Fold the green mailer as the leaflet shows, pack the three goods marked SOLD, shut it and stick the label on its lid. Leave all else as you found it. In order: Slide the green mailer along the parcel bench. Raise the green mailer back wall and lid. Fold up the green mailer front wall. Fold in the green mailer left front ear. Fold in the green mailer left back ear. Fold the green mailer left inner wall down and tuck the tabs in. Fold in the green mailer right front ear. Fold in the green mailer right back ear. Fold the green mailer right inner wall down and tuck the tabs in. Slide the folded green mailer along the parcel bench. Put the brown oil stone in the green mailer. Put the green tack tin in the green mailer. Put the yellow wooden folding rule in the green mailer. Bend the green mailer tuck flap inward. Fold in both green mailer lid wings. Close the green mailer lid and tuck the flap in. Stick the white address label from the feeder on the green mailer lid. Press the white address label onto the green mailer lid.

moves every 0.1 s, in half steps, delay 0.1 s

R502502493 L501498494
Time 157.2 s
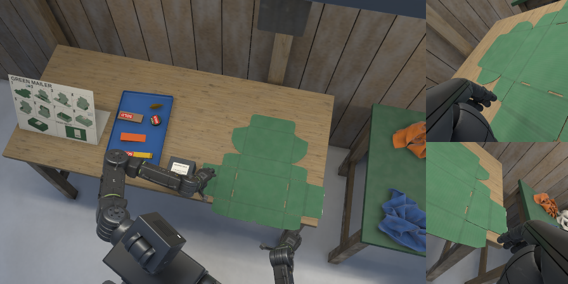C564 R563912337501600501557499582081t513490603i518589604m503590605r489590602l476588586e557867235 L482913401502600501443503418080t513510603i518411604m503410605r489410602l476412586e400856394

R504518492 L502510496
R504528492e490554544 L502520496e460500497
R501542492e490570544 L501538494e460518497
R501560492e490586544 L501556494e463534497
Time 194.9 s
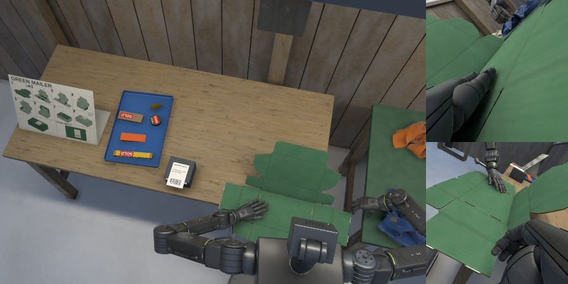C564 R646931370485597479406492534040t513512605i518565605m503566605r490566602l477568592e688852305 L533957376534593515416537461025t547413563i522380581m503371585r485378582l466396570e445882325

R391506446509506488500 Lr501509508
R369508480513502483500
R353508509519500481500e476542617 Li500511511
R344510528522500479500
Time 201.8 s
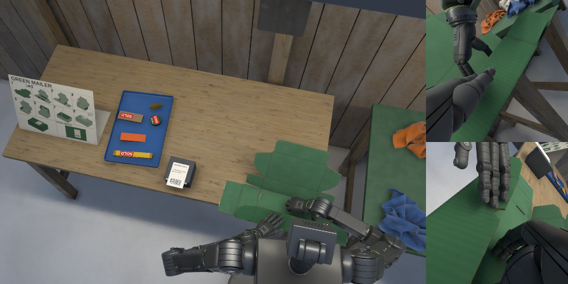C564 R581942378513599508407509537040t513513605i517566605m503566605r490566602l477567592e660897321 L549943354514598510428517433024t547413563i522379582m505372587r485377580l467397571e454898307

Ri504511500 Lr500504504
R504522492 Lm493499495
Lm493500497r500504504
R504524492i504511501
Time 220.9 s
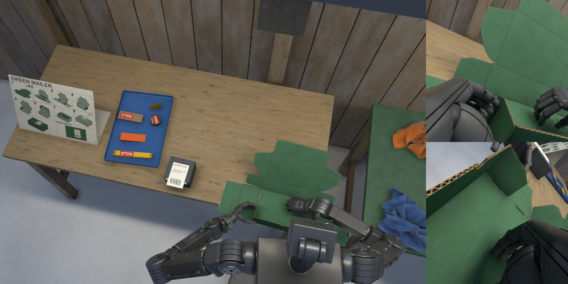C564 R581942379512599508407509536040t513513605i518565606m503566605r490566602l477567592e660897321 L533933372592538492492499400060t513496605i518422605m503425605r490424602l477424591e443885298

Li501501500
Li500502500
Li500502500
L500516470i500503501
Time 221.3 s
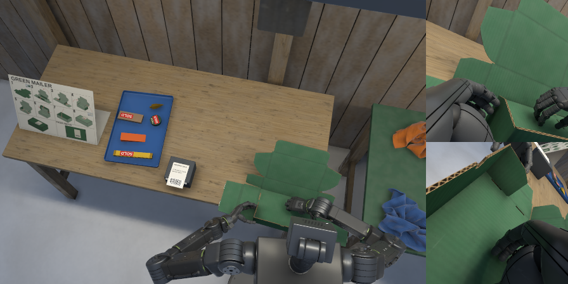C564 R581942379513599508407509536040t513513605i518565606m503566605r490566602l477567592e660897321 L533933372592538492492499400059t513496605i518422605m503425605r490424602l477424591e443885298

hold
L502516469i499503501
Li499503500
hold
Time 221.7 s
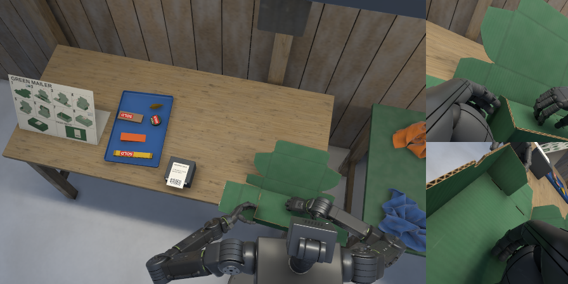C564 R581942379513599508407509536040t513513605i518565606m503566605r490566602l477567592e660897321 L533933371592538492492499400058t513496605i518424606m503425605r490424602l477424591e443885297

Ri502510500
hold
Li500503500m500502500r500501500l500502500
L503514470499500498500t500495500i500508500m500508500r500507500l500508500
L509512468502500499500t500490500i500512500m500512500r500511500l500511500
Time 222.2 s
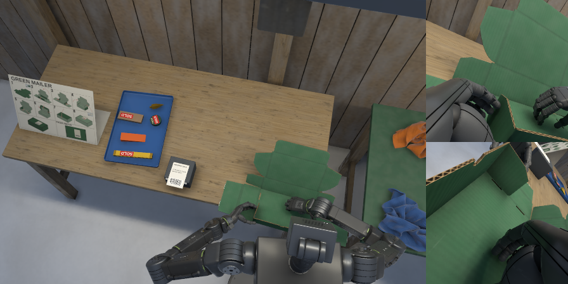C564 R581943379513599508407509536040t513513605i518565605m503566605r490566602l477567592e660898321 L533933371592538492492499400057t513496605i518426605m503425605r490424602l477425592e443885297

L516512468500502497500i500512500m500512500r500511500
L523512471499504498500t500491500i500512500m500512500r500512500l500509499
Ri503510501 L527512473494508499500t501498499i500501499m500500499r500505500l500502500
L527512473494508499500t501492499i500502499m500498499
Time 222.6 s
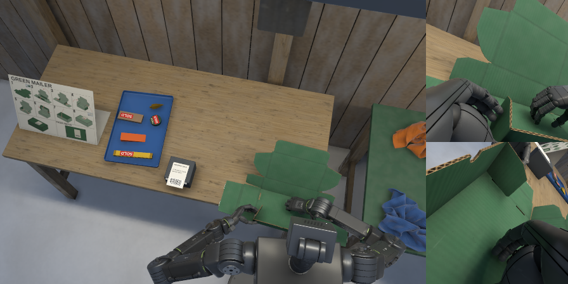C564 R581943379513599508407509536040t513513605i517565605m503566605r490566602l477567592e660898321 L535933370593537493491501400037t512488605i517438606m504439606r490437603l477437592e444887296

L527510473493508500500t501492499m500497499
R506524491 L525510469494508499500t501487498i500508499m500505499r500505500l500505500
L523510471494508502500i500509499r500506500l500506500
L519512469496508501500t501489498i500510499m500507500r500506500l500506500
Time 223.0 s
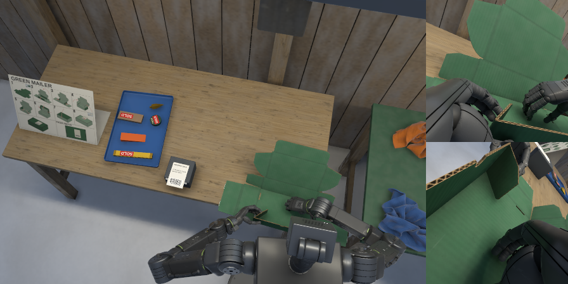C564 R581943379513599508407509536040t513513605i518565605m503566605r490566602l477567592e660897321 L539933369592537488487500401030t512483604i517440605m503439604r490440603l477439592e444887300

L516512471496506501500t502490498i500508499m500505500r500505500l500504500
L513512471t502489498i500507499m500505500r500504500l500504500
L510510470496504498500t501489497i500507498m500505499r500504500l500505500
L508510470t501489497i500507498m500505499r500504500l500505500
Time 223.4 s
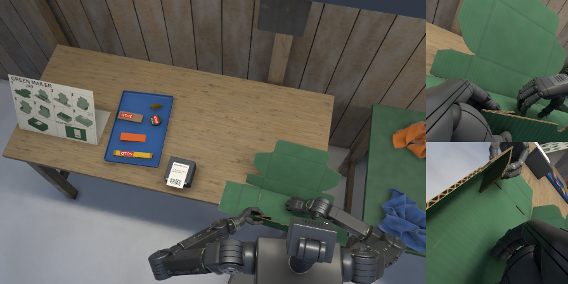C564 R581943379513599508407509536040t513513605i518566605m503566605r490566602l477567592e660897320 L542933367591538485484500401012t513473602i517450604m504447604r490448603l477446592e444887302

L511510472t501490497i500507498m500505499r500504500l500504500
L517510473t501493499i500506499r500504499l500503500
L518510474t501498500i500504499m500502500l500502500
Lt501502501i500502500m500500501
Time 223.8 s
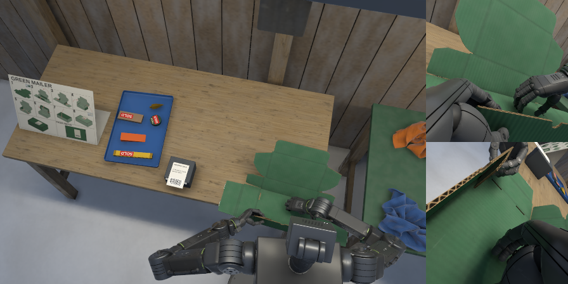C564 R581943379513599508407509536040t513513605i518565605m503566605r490566602l477567592e660897320 L543933366591537484483500402005t512469602i518451604m503452603r490452602l477451592e444887302

Lt501503501i500501500
Lt501503501i500499501m500499501r500499500
R504524492i503510502 Lt501501501i500501501m500501501l500502500
Lr500501500
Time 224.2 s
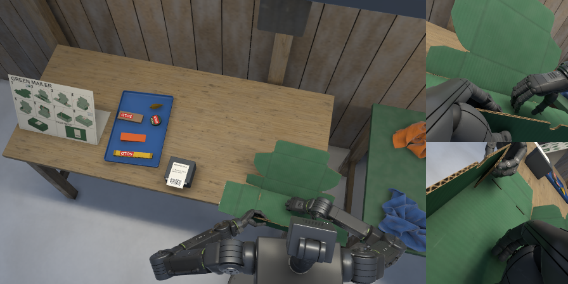C564 R581943379512599508407509536040t513513605i518566605m503566605r490566602l477567592e660897320 L545933365591537483482499402009t512474603i518452604m503451604r490453602l476452592e445888302

Li500501500r500501500l500503500
Li500501500m500501500
R504524492 L501510487m500501500
Ri503511500
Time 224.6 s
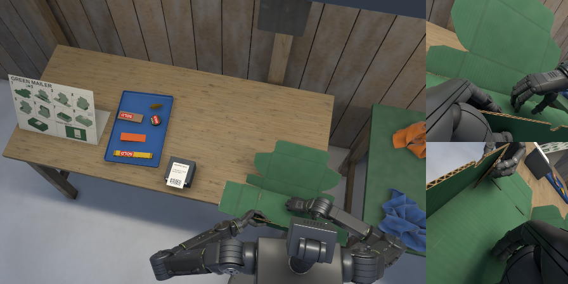C564 R581942379512599508407509536039t513513605i518565606m503566605r490566602l477567592e660897321 L545933365591537483482499402009t513475604i518452605m503452605r490453602l476454592e445888302

hold
Ri503511499
hold
hold
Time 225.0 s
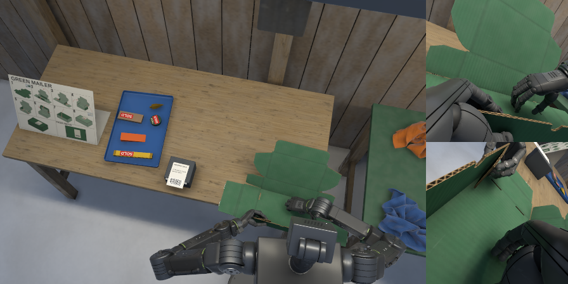C564 R581942379513599508407509536040t513513605i518565606m503566605r490566602l477567592e660897321 L544933365591537483482499402009t513475604i518453605m503453605r490453602l476455592e445888302

Lt500499500l500501500
L494508485500500500500t500501500i500498500m500498500r500498500l500499500
L482508489502500499500t499508500i500489501m500489501r500490501l498491502
R504524492 L471508491505498496500t499517500i500481501m500480501r500480501l499475501
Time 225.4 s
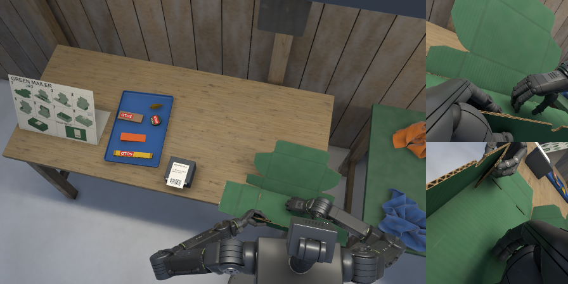C564 R581943379513599508407509536040t513513605i518566605m503566605r490566602l477567592e660898321 L544933365591537483482499402010t513476605i518452605m503452605r490453602l477455592e445888302

L466508495505496496500t500518500i500478500m500478500r500477500l501473499
L468508496505492496500i500482499m500486499r500485499l502481497
L469506498505490496500i500490499m500491499r500490499l502490497
L470506497503488498500
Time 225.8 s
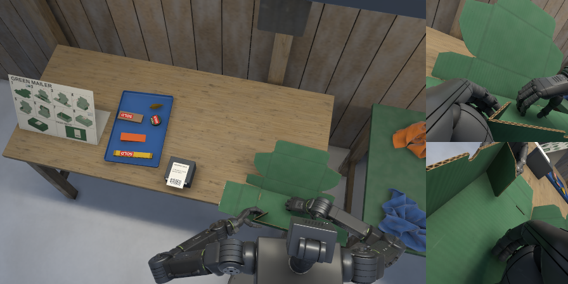C564 R581943379513599508407509536040t513513605i518565605m503566605r490566602l477567592e660898321 L539933367592537487484503401051t513493605i518429606m503430606r489430603l476428593e444887299

L470506497500488497500m500497500e509514513
Ri502510501 L469508498499490498500
L466508498
L459508495499502498500
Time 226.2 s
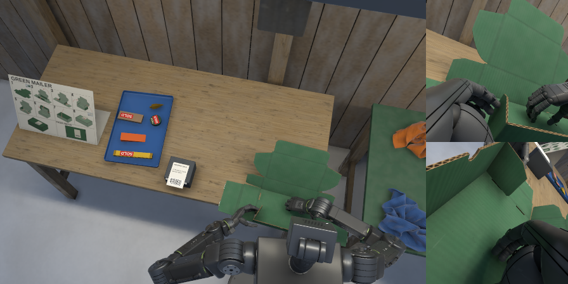C564 R581943379513599508407509536040t513513605i518565605m503566605r490566602l477567592e660898321 L534933369593536493491505401058t513496605i518425605m503426605r489425602l478425592e445888293

Ri503510502 L447508492497508500500
L430508499
L413506520496506501500
L413504551493504500500
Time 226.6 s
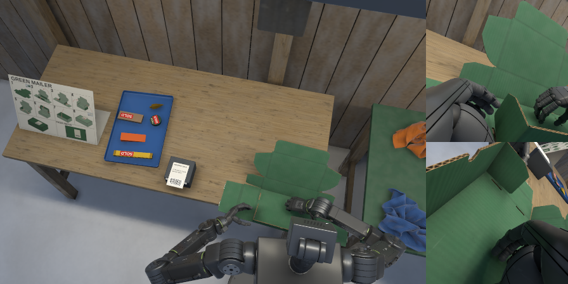C564 R580942379512599508407509536039t513513605i518565606m503566605r490566602l477567592e660898321 L526933370593536491488506401058t513496605i518425605m503425605r489425602l478425592e442883294

R506524491 L436502589491502502500
Ri503511500 L466502616488502504500
L492504630486502505500
Ri503511500 L506502637485502506500
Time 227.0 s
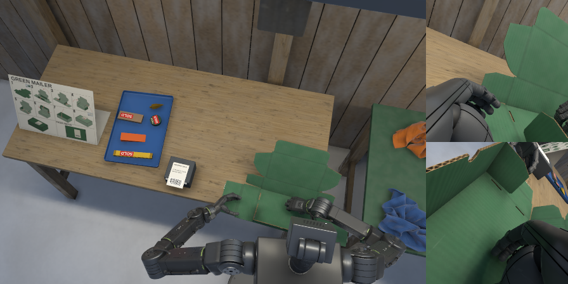C564 R581942379513599508407509536039t513513605i518565606m503566605r490566602l477567592e660898321 L515933384592536488486502401058t513496605i518425605m503425605r489425602l478425592e439879305

L515500638485504506500
L530492632485506503500
L545486626488508501500
L563480620493510500500
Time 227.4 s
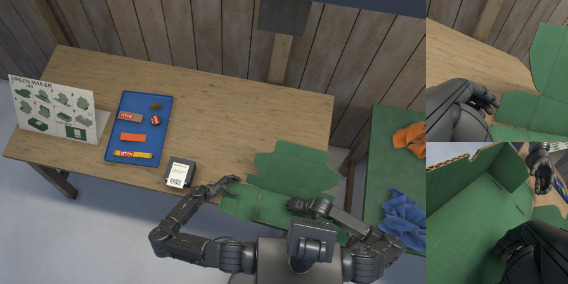C564 R581942379513599508407509536040t513513605i518566605m503566605r490566602l477567592e660897320 L517934406591537482483492402058t513496605i518425605m503425605r489425602l478425592e444881324

L581476614499512498500
L601470587502512496500
L612470542
L615472498
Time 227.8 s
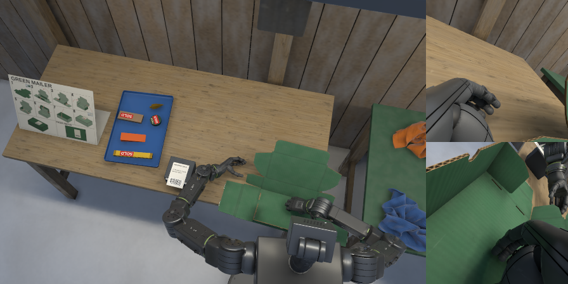C564 R581942379513599508407509536040t513513605i518566605m503566605r490566602l477567592e660897320 L523934428590537478481487403058t513496605i518425605m503425605r489425602l478425592e456883343

L611474466505510494500e579528546
R504522492 L592478443
L560484419504514492500
L532482405504520492500
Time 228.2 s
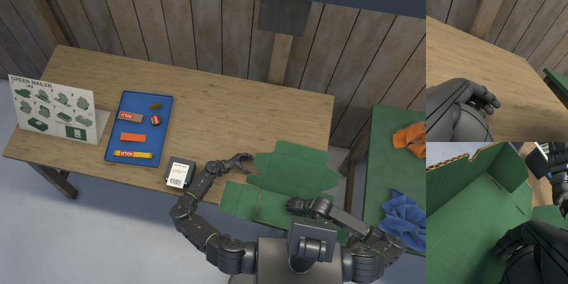C564 R581942379513599508407509536040t513513605i518566605m503566605r490566602l477567592e660897320 L532935431590539479483487402058t513496605i518425605m503425605r489425602l478425592e461885346

L524476398503528490500
L531468400503534490500
Ri502509500 L544464408502540489500t499501500
L554464415502542489500
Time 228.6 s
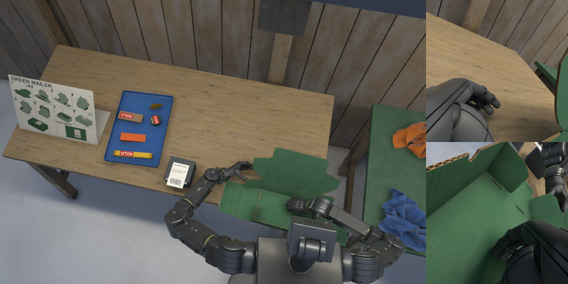C564 R581942379513599508407509536040t513513605i518566605m503566605r490566602l477567592e660897320 L531935419588538472476487404057t513495605i518425605m503425605r489425602l478425592e456885340

L565468423500542490500
L571468431501538492500t501503500
R504522492i502509501 L578468440501532492500t502503500
R504524492 L572470452502524493500
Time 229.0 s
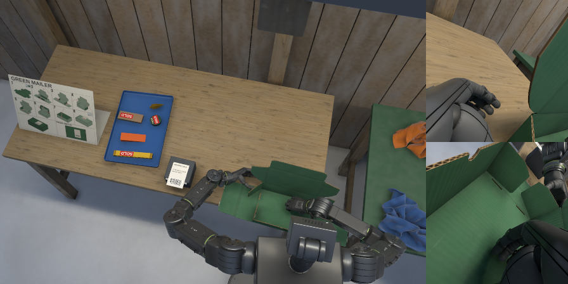C564 R581943379513599508407509536040t513513605i518566605m503566605r490566602l477567592e660897320 L536933409583535456458487410057t511495605i518425605m503425605r489425602l477425592e455884341

L557472463502518493500t503502500
hold
hold
Lt502500500
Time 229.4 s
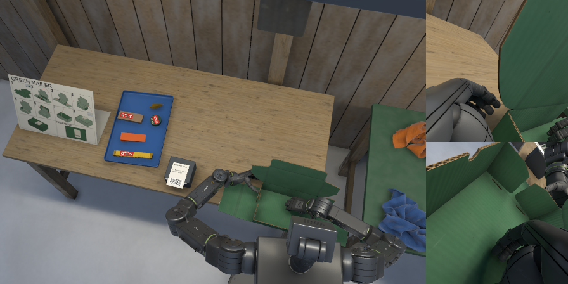C564 R581943379513599508407509536040t513513605i518566605m503566605r490566602l477567592e660898320 L542932406580534450451487414059t512497605i518425605m503425605r489425602l477424591e457884343

Ri502509502
hold
hold
L526482478t502499500
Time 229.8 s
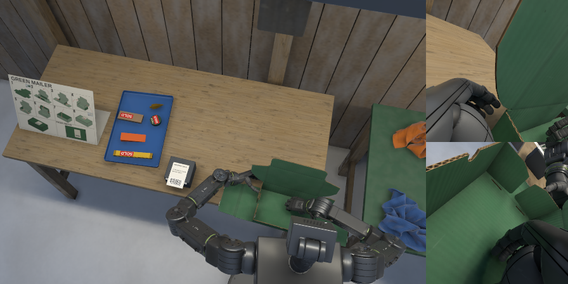C564 R581942379512599508407509536040t513513605i518565606m503566605r490566602l477567592e660897320 L542931406580534450451487414059t513497605i518425605m503425605r489425602l477424591e457884343

R506524491 L526480478
hold
R506522491i502510500
hold
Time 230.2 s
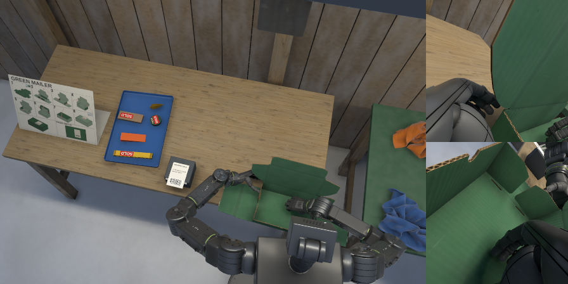C564 R581942379512599508407509536040t513513605i518565606m503566605r490566602l477567592e660897320 L542931406580534450451487414058t513496604i518425605m503425605r489425602l477424591e457884343

hold
R504522492 Lt500499500
Lt500498500i500501500m500502500r500502500l499502500
L526490471t499492500i500507500m500507500r500507500l499507500
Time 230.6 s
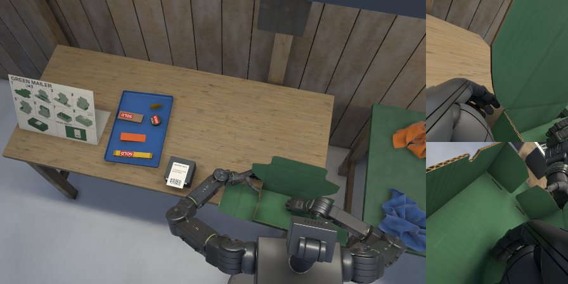C564 R581942379513599508407509536040t513513605i517566605m503566605r490566602l477567592e660897320 L542931406580534450451487414058t514496604i518425605m503425605r489425602l477424591e457884343

R504524492 L529498461502504496500t499488500i500511500m500512500r500512500l500511500
Ri502508501 L532500456506502495500t499488500i500511500m500512500r500512500l500509499
L535498460509498496500t500489500i500512500m500513500r500512500l500509499
L537494466514496495500t500490500i500506500m500503500r500505500l500504500
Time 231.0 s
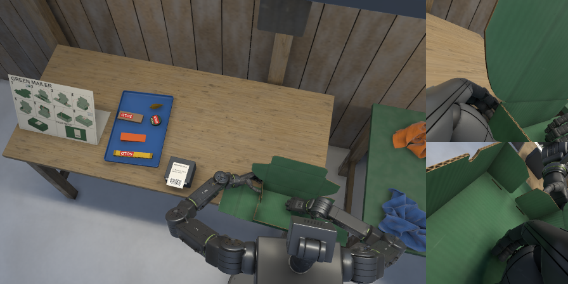C564 R581942379513599508407509536040t513513605i517566605m503566605r490566602l477567592e660898320 L543933403580534451452488413037t512486605i518436606m503437606r489437602l477436592e457885342

L538494470514494495500t501492499i500504499m500502499l500503500
L537496473514492495500t502481494i499508497m500504497r500504499
L534496475514492495500t503472488i499515495m500509496r501506498
Ri503509500 L532496479515492494500t503476490r501507498
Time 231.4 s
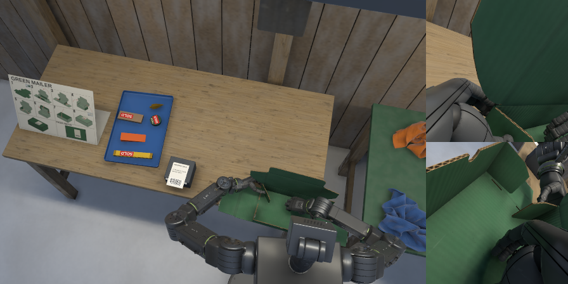C564 R581942379513599508407509536040t513513605i517565605m503566605r490566602l477567592e660898320 L547933401583537458457495410020t513475603i517442604m503441604r489442602l477440592e456887339

L529498479514494495500t503480492i500517495m501512497r501506498l500503500
R506522491 L528498484512494496500t501488496i500514496m501510498r500505499l500507500
L529496486508496497500t501490497i500512497m500509499r500504499l500508500
Ri502510502 L529496489t501492498i500509498m500507499l500506500
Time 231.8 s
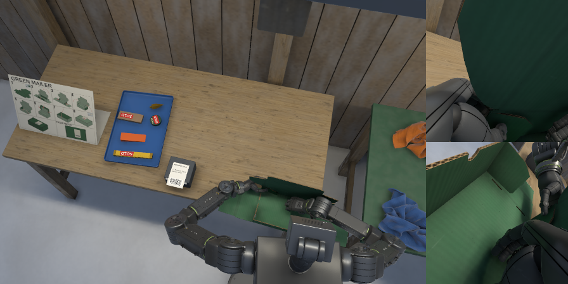C564 R580943378513599508407509536039t513513605i518563604m503566605r490566602l477567592e660898320 L549933401586538466462502408002t513464600i517450603m504449603r490447600l477445592e456889336

R505522494i502512502 L526496491t500497499i500505499m500503500r500500501l500504500
Ri502514502 L529496489t500501501i500501500m500501500r500498501
Ri501516502 L533496488t500504502i500499501m500500501
L531496488t500505502i500498501m500499501
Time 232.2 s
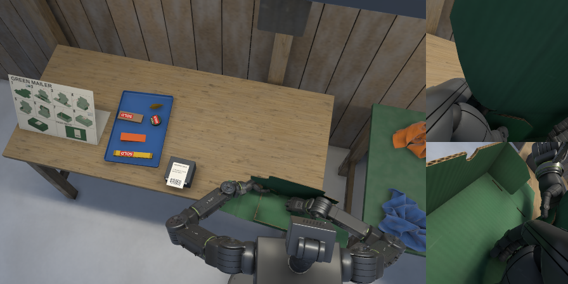C564 R580943378513599507407510536038t513513605i518561605m503566605r490566602l477567592e660898320 L552933401586538467463503407005t512468602i517451603m503450604r490447601l477450592e457890336

R505524494i501517501 Li500499501m500501501r500499501l500502500
Ri501517500 Lt500502501r500498501
R504524495i501518500 Lt501501501i500500501l500501500
Lm500501500r499500500
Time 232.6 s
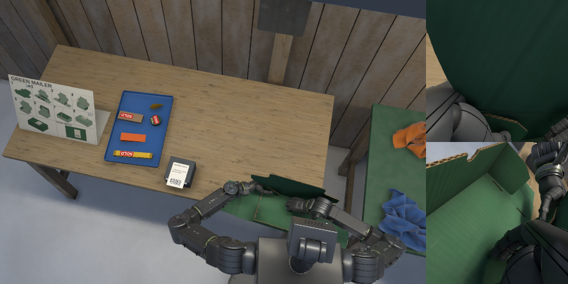C564 R581943378513599508407509536038t513513605i518562605m503566605r490566602l477567592e660898320 L554933401586538466463503407011t512473604i517450604m503450605r490445602l477451592e459891337

Ri501520500 Lt501500500
hold
Ri500521500 L502498493499502498500
L498496494496504501500m500501500
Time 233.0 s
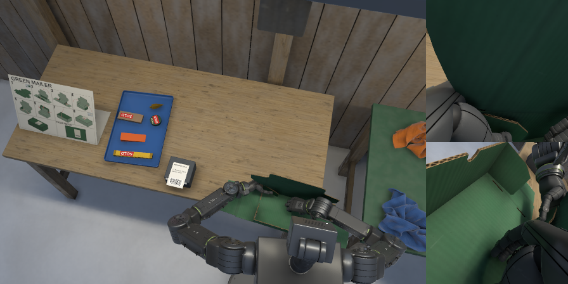C564 R581943378513599507407509536038t513513605i518562605m503566605r490566602l477567592e660898320 L554933401586538466463503407012t512474604i517450605m503450605r489445602l477451592e459891337

Ri500522499 L492496496493508500500t500501500i500499500m500499500r501499500l500499500
Ri501522499 L485494496491512502500t500502500i500498500m500498500r501498500l500498500
Ri501522499 L480494497493514500500t500503500i500497500m500498499r500497500l500498500
Ri501523499 L479492495494516499500t500503500i500497500m500498499r500496500l500497500
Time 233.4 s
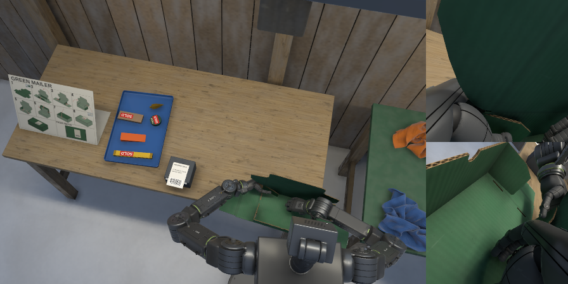C564 R581943378513599507407509536039t513513605i518563605m503566605r490566602l477567592e660898320 L552933401585537462459499409015t512475604i517448605m503447606r490444602l477448592e458889338

L481490494497518500500t500507500i500492500m500492499r500492500l500492500
L482490493499520498500t500512500i500487500m500488499r500489500l500485500
Ri501524499 L482488493500520497500t500516500i500484500m500483500r500488500l498481500
L482488493t500511500i500488500r500490500l500486499
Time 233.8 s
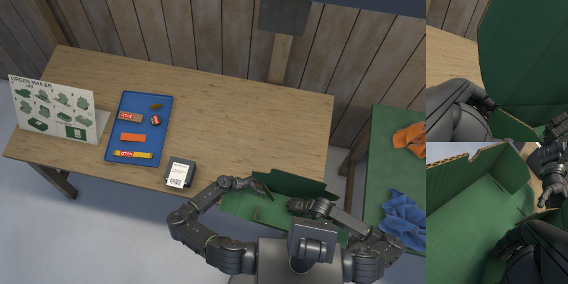C564 R581943378513599507407509536039t513513605i518563605m503566605r490566602l477567592e660898320 L546933402581537454452496412034t512484604i517437605m503437604r490434602l477436593e457887340

Ri501525499 L481486494502508496500m500493501r500495500
L476486501502500496500
L462478506505496496500t501501500
Ri501525498 L438460511508498497500
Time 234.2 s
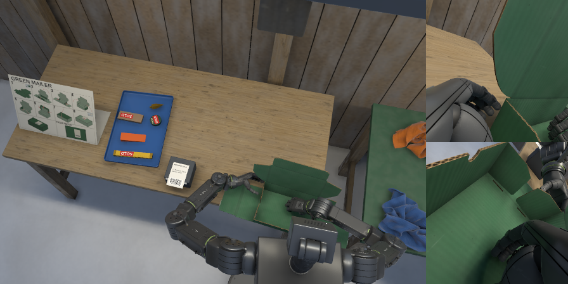C564 R581942378513599507407509536039t513513605i518563605m503566605r490566602l477567592e660897320 L540933404580537453451496413052t512493604i517428605m503428605r490427602l477426591e456886340

L418450506520498500500
Ri501526498 L414460484538498504500
L420480459554494510500
R502522496 L429500440565492511500
